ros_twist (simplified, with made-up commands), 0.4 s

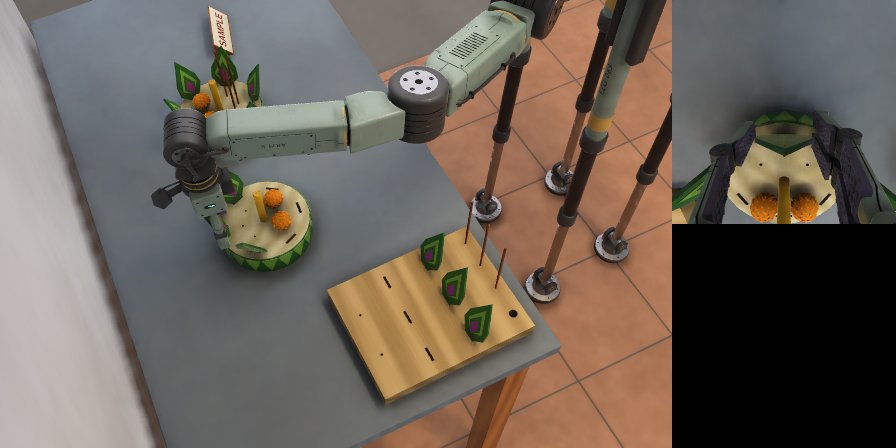R 895 83 812, 0 0 -100, -9 -100 0, 61. Base. Camera 933 844 1913, -17 -51 -84, -90 42 -7

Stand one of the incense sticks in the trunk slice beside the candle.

twist: {linear: {x: 0.000, y: 0.001, z: 0.116}, angular: {x: 0.00, y: 0.00, z: 0.00}}
gripper: {position: 0.061}
cmd_vel: {linear: {x: 0.000, y: 0.000}, angular: {z: 0.000}}
